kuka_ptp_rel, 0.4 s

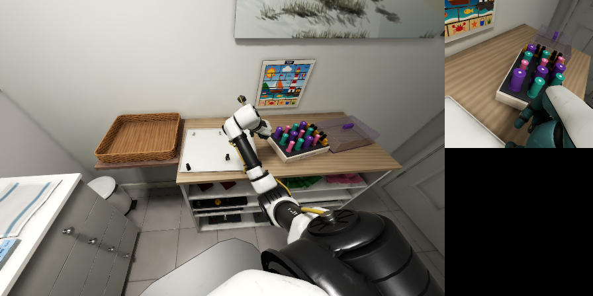R joints 25 20 95 -21 -105 94, 487 -459 138, 34 -6 -94, -20 -98 -1, 10, tips 15 29 124, 15 65 125, 7 44 75, -10 40 66, -22 39 59. Torso joints 398. Base. Head -29 46. Camera 67 -42 641, 60 -33 -73, -48 -88 0

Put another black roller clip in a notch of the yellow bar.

PTP_REL {A1 -0.17, A2 -2.87, A3 0.43, A4 -2.98, A5 -0.14, A6 -0.33}
GRIP(11.8)
SET_index({index_x 0.3, index_y 1.2, index_z 0.1})
